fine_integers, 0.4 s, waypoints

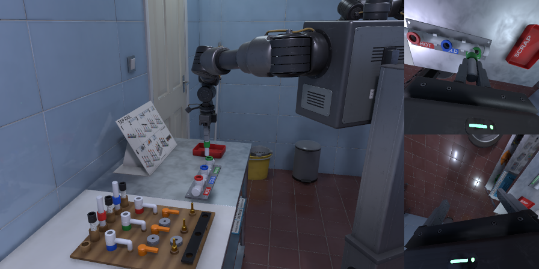R 446 -283 450, 0 0 -100, 0 100 0, 110. L 643 257 182, 0 0 -100, 82 -57 0, 19. Camera -646 788 682, 88 -35 -33, -37 -93 -1
44579,-28284,44980,-3,-31411,5,11000,64347,25653,18226,-27828,-14524,63,1862

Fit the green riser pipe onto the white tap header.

44530,-28203,45017,-24,-31411,1,11000,65535,24067,17314,-27850,-14533,-27,0
